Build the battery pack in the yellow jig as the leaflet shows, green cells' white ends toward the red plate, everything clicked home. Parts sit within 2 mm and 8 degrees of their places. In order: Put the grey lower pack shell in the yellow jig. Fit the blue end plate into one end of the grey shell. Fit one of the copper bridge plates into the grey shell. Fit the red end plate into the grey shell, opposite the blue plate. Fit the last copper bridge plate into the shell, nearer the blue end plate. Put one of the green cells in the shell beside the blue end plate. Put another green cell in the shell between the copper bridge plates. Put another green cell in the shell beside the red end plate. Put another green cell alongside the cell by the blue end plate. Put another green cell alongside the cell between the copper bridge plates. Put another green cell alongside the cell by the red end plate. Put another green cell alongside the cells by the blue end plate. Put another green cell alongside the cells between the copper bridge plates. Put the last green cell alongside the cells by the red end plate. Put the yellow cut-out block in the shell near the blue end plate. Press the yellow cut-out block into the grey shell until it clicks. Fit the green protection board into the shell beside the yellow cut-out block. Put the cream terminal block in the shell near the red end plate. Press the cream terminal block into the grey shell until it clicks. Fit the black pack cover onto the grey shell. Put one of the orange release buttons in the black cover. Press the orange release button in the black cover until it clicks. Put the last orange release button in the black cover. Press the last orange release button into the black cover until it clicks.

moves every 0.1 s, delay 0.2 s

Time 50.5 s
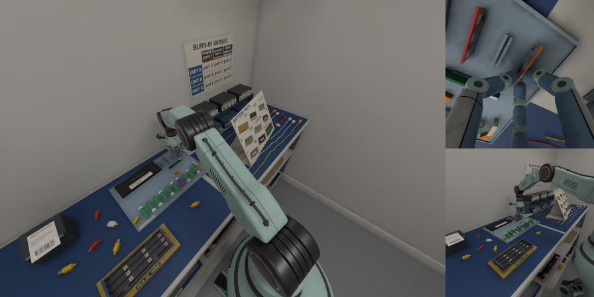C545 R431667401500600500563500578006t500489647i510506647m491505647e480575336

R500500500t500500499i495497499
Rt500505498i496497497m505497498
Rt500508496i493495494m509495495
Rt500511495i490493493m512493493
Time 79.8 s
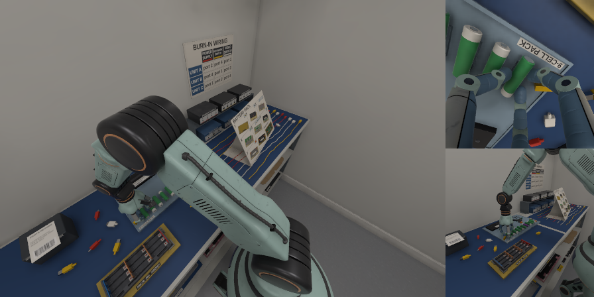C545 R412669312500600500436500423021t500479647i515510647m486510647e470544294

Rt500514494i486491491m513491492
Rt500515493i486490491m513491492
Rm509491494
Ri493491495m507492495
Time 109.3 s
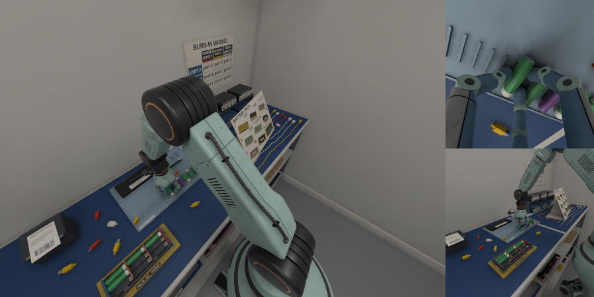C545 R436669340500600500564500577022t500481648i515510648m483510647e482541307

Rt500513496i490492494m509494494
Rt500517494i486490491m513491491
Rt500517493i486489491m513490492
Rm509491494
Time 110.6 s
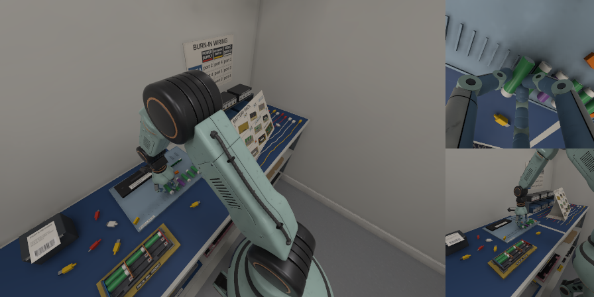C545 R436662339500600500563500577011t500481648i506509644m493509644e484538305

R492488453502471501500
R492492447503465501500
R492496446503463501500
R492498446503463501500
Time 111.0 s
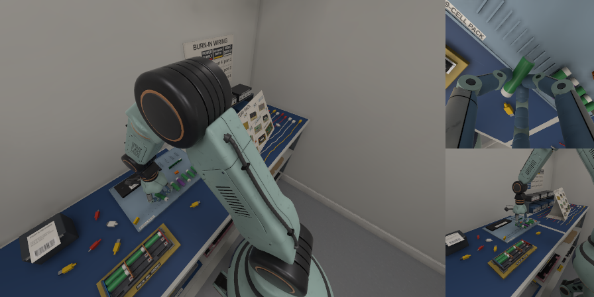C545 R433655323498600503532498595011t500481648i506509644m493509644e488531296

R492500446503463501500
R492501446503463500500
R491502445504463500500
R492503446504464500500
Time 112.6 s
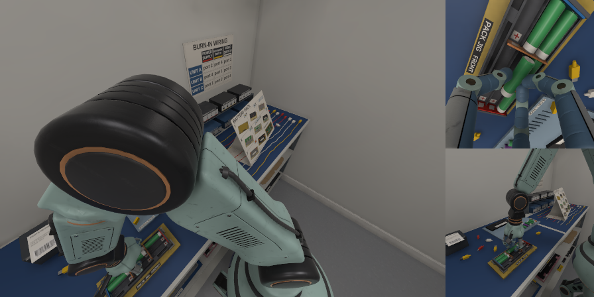C545 R426662270490599509424487564011t500481648i505509644m493509644e483529272

R501504499t500497499i503502500m497502500
R502500498t500496499i504502500m496502500
Rt500498500i506503501m496501501
Rt500501500i507501502m495500502
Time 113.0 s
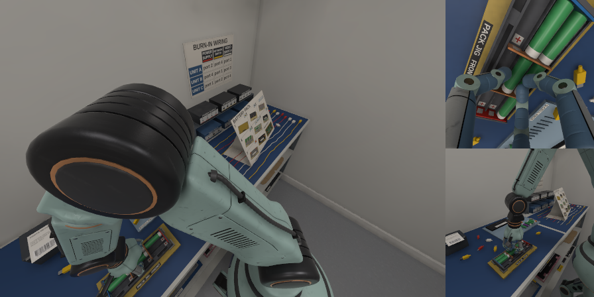C545 R426664270492599509424488564015t500478647i507510644m491510644e480531272

Ri507500501m495500502
Ri506499501m495500501
R500499500t500499499i506501501m495501501
R500493500i504501501
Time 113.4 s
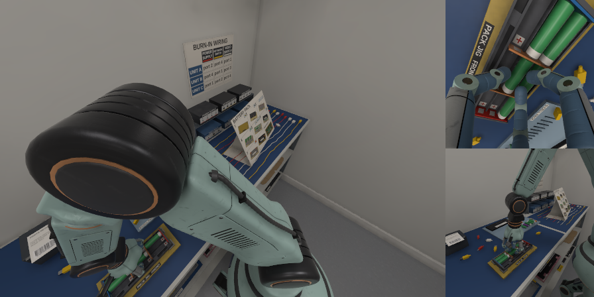C545 R426664270492599509424488564023t500478647i515511646m485510646e480531272

R500485502
R502480510500497499500
R504480520501492499500
R505484533501484498500
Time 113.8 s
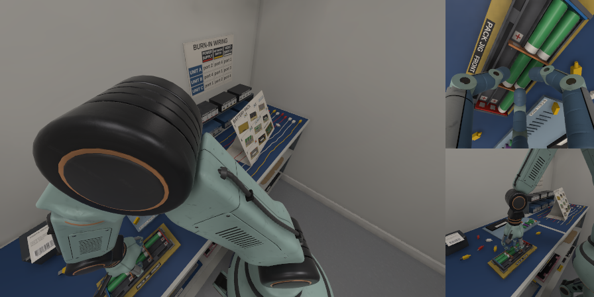C545 R427660271492599509424488564028t500477646i519511646m481511646e483529272

R508489543501475496500
R509493549501470496500
R509495550501468496500
R509497551501467496500
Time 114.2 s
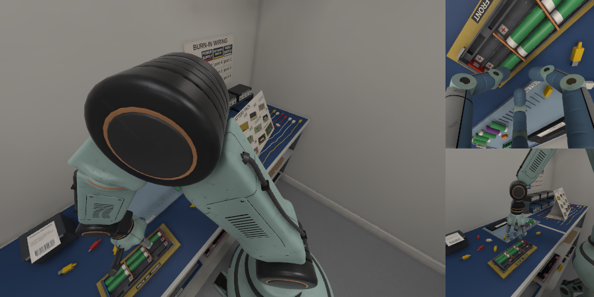C545 R429654286493600507408491539029t500477646i519511646m481511646e489526278

R509499551500466496500
R510501553500465496500
R509502554501465496500
R510503554501465497500
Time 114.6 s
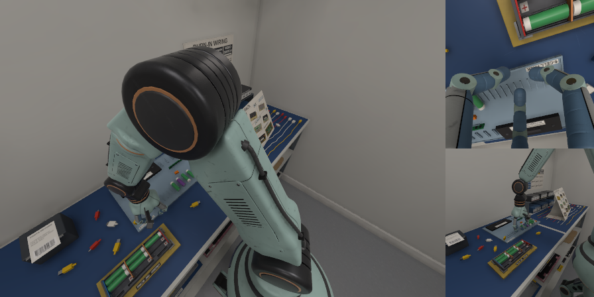C545 R433653308496600503401496490029t500477646i519511646m481511646e491526286

R510506556500464497500
R510511554499465497500
R509515548500470498500
R506516532501481499500
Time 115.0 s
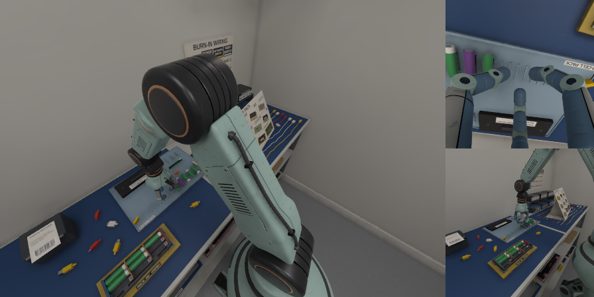C545 R437655332499600501420499441029t500477646i519511646m481511646e490530297

R503515515501492499500
R501510505
hold
hold
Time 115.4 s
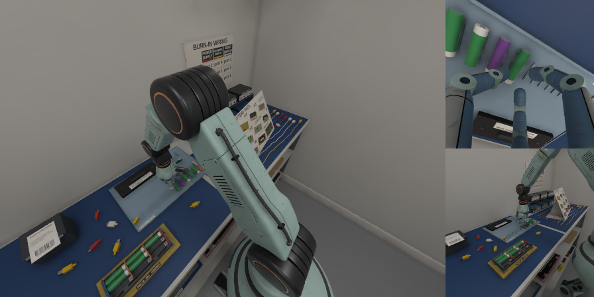C545 R440661344500600500436500423029t500477646i519511646m481511646e487537306

hold
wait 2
R499500499
hold
hold
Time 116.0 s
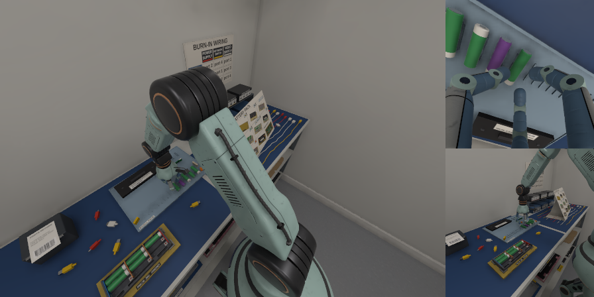C545 R440662344500600501436501423029t500477646i519511646m481511646e486537306

hold
R500507501499499500500
R500515502499499501500
R500517501
R500516500
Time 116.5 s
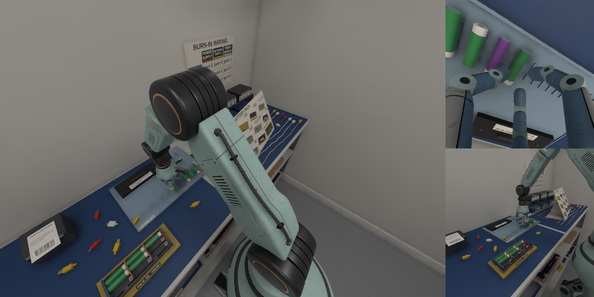C545 R439663344500600500436500423029t500477646i519511646m481511646e486538307

R500509500
R500503500
hold
Rt500510500i492495500m508495500
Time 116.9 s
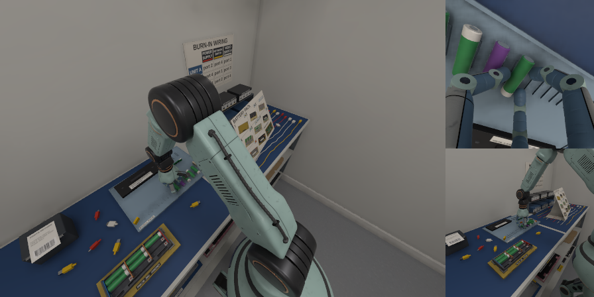C545 R439669344500600500436499423028t500478646i519511646m481511646e484541309

R501501500t500502500i496498499m503498499
Rt500505497i492495496m507495496
Rt500509494i489492492m511493492
Rt500510495i489492493m511492493
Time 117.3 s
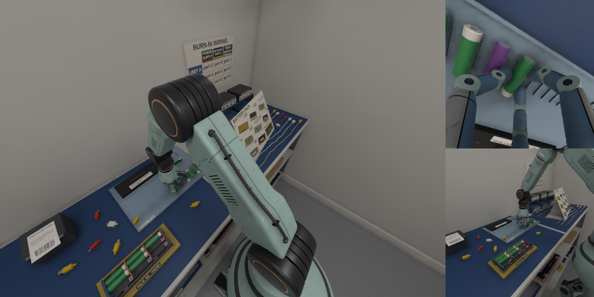C545 R439669344499600500436500423022t500480647i516510647m484510647e484541309

Rt500511496i491492495m509493495
hold
Ri495493497
hold
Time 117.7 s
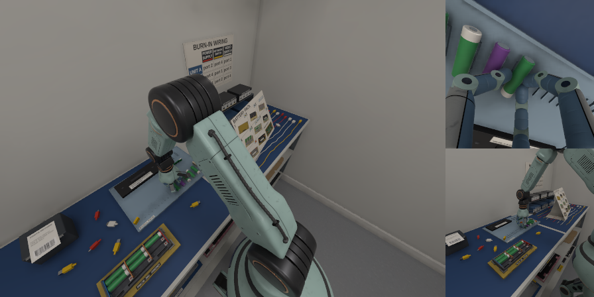C545 R439669344499600500436499423013t500480646i508508642m492508642e484541309

hold
R500493500
R500484500
R499477497500502500500
R499475491500505500500
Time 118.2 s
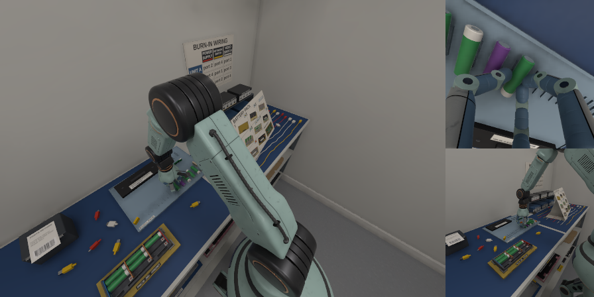C545 R440667344500600500436499423012t500480646i507508643m493508642e484540309

R499479477501515501500
R498484463501526502500
R498489455501534503500
R498494452501538503500
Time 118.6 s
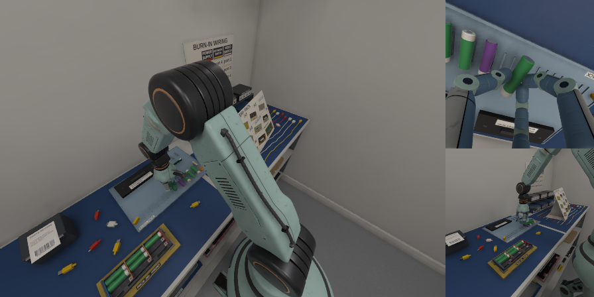C545 R439657337498600501424499435012t500480646i507508643m493508642e489534303

R497497451500539504500
R497499452500538504500
R498500453499538504500
R498500454499537505500
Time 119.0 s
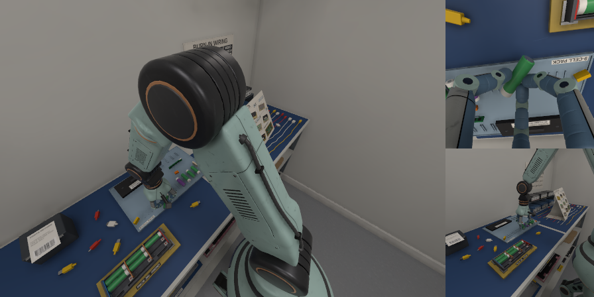C545 R438655316495600505401496485012t500480646i507508643m493508642e492527292

R498502457499535505500
R498503458498534505500
R498505461498529505500
R499508465498524504500
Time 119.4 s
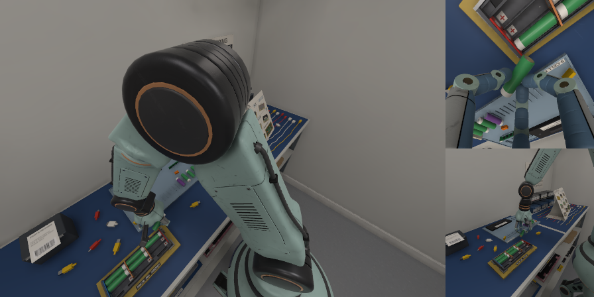C545 R438655297492599509408489538012t500480646i507508643m493508642e494524283

R499511476498515502500
R500512486499507501500
R499508494
hold
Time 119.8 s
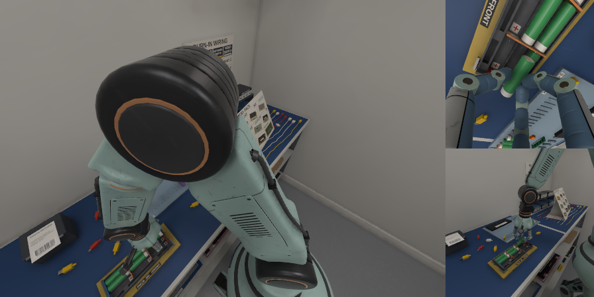C545 R437659284490599510424486564012t500480646i507508643m493508642e491525278

hold
hold
hold
R500505501499500499500
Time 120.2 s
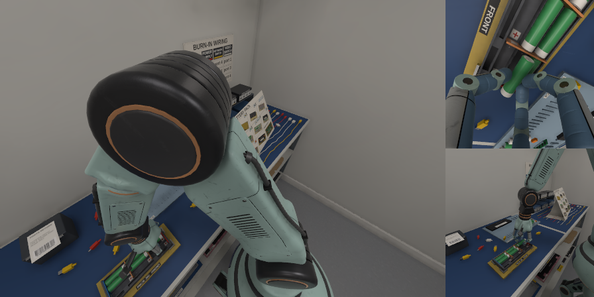C545 R437661283489599510425485564012t500480646i507508643m493508642e490526278

R500510501498500498500i496494496m504494497
R500511500t500508496i499496498m501496499
R500509499t500503499i506500502m494500502
R501504499t500499500i510502504m490502504
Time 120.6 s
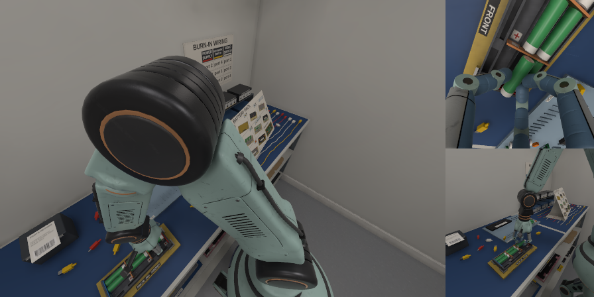C545 R437663284491599508425488565012t500480646i507508643m493508642e488527278

R502500499t500499501i511502504m489502504
Ri511502504m489502504
Ri508503503
Ri507503503m494503503
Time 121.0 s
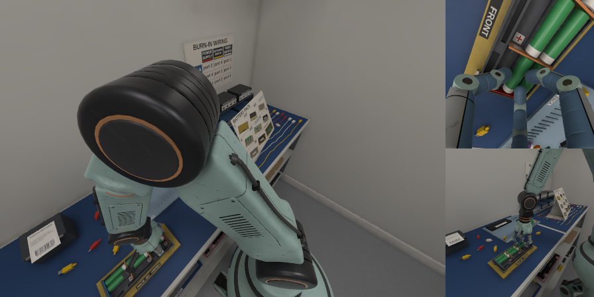C545 R438665283491599508425488565021t500479647i515509645m485509645e486528278

hold
Rm495504502
Ri506504502
Rm496504502
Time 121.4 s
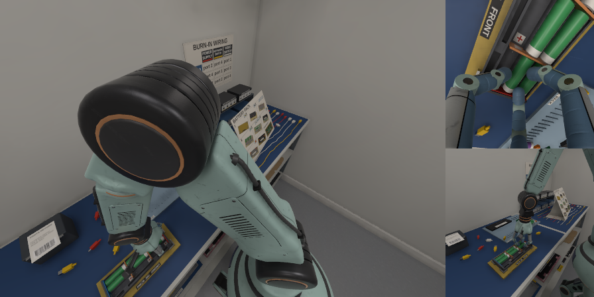C545 R438665283491599508425488565025t500479647i518509646m482509647e486528278

Rm496505502
Ri505504502m497505502
Ri504504502
Ri504505502
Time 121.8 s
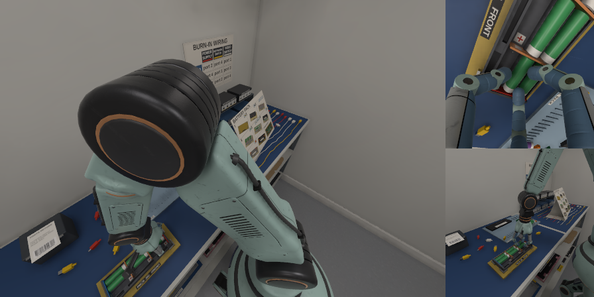C545 R438665283491599508425488565027t500479647i519509647m481509647e486528278

Ri503505502
hold
R499497501m498506501
R499491501t500499499
R499484504i504505501m497506501
R501479510499502500500i500500499m499500500
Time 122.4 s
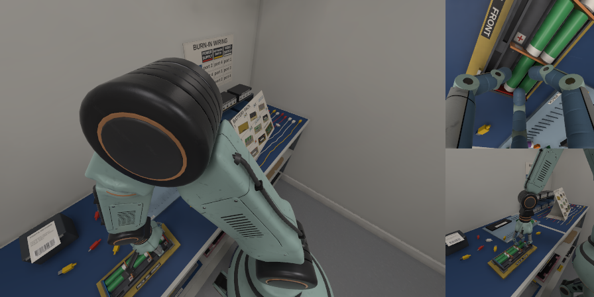C545 R438663283491599508425488565029t500479647i520512648m480512647e487527278

R505480524498510500500t500499500i498498498m501497499
R508485540497521500500i497497499m502496499
R510490552497529500500
R511494556496534500500
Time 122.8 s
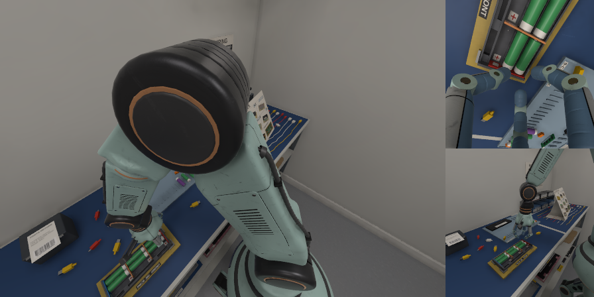C545 R439655291492599507432489573032t500478646i521513647m479513647e494524280

R512497558496536500500
R512498558497535499500
R512500558498535499500
R511502558498536499500
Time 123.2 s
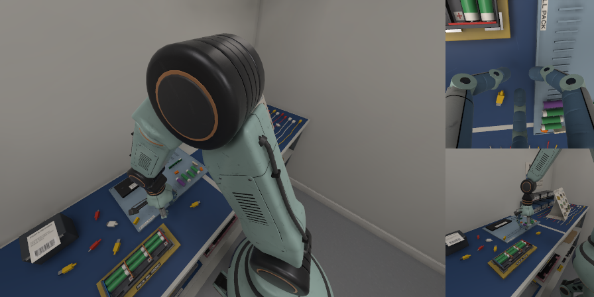C545 R444653315494600503477495597029t500478646i519511647m480511647e497524288

R511503558498536498500
R512505557498535498500
R512510554499533499500
R510515549499529498500
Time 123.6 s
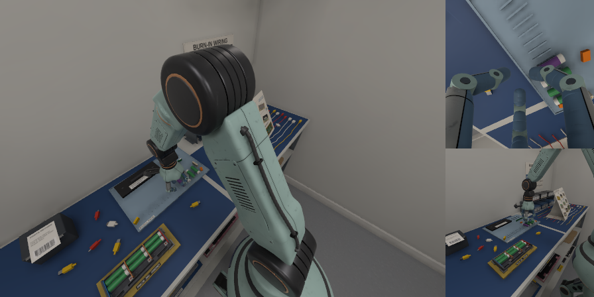C545 R448653340498600501531500595029t500478646i519511647m480511647e496528299

R507517536500519499500
R504516519501509499500
R501511507501503500500
R500505502
